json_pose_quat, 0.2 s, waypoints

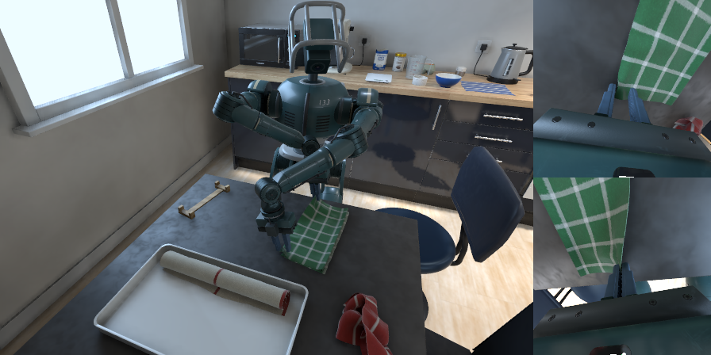R 301 83 49, 3 20 -98, -13 -97 -21, 3. L 561 18 25, 4 26 -97, 12 96 26, 24. Base. Camera 1214 147 705, -81 -23 -54, -27 96 0
{"right": {"position": [0.301, 0.083, 0.049], "rotation": [0.103, -0.993, 0.065, -0.008], "gripper": 0.003}, "left": {"position": [0.561, 0.018, 0.025], "rotation": [0.010, 0.060, 0.989, 0.132], "gripper": 0.024}, "base": [0.000, 0.000, 0.000]}

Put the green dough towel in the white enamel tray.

{"right": {"position": [0.302, 0.084, 0.050], "gripper": 0.000}, "left": {"position": [0.559, 0.011, 0.027], "rotation": [0.010, 0.060, 0.990, 0.125], "gripper": 0.034}}
